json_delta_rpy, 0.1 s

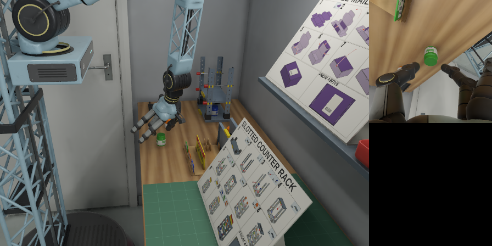R 444 103 877, -19 32 -93, -87 -50 0, 52, tips 0 -39 176, 30 124 157, 0 37 178, -30 125 157. Base. Camera 349 -1068 1509, 15 88 -45, 99 -15 3

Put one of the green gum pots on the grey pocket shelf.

{"arm": {"position": {"x": 0.9, "y": -0.4, "z": -8.3}, "grip": 0.29, "thumb": {"thumb_x": 0.0, "thumb_y": -3.4, "thumb_z": 1.0}, "index": {"index_x": 0.0, "index_y": 4.0, "index_z": -2.0}, "middle": {"middle_x": 0.0, "middle_y": 5.1, "middle_z": 2.0}, "ring": {"ring_x": 0.0, "ring_y": 1.0, "ring_z": -2.0}}}
